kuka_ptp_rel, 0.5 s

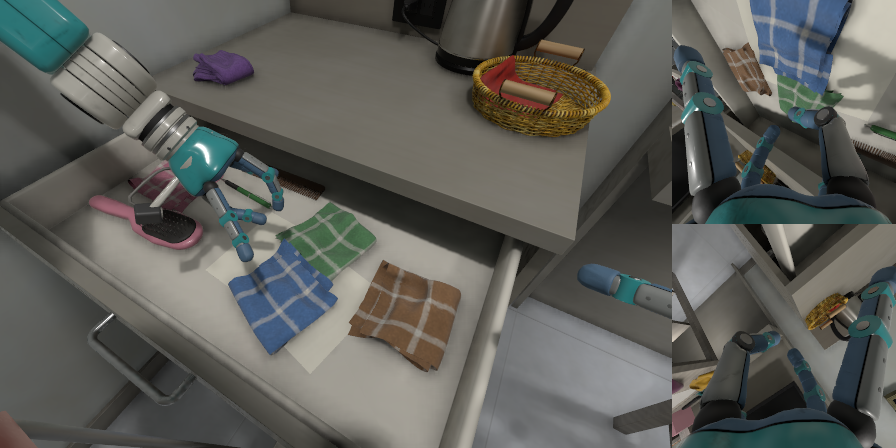R joints 40 44 -83 142 -11 -93 85, 345 -130 238, 77 18 -61, 59 15 79, 16, tips 0 -15 123, 96 0 109, 0 15 123, -96 0 108. L joints 56 72 -110 107 15 7 55, 346 272 105, 23 -64 -73, -50 57 -65, 18, tips 0 16 123, 93 0 111, 0 -16 123, -92 0 113. Torso joints 452. Base. Head 31 49. Camera 143 41 412, 56 34 -75, 52 -85 0

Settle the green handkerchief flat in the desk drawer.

R: GRIP(16.4)
L: PTP_REL {A1 -3.30, A2 -6.62, A3 5.68, A4 0.23, A5 6.46, A6 -7.07, A7 5.21}
L: GRIP(17.6)
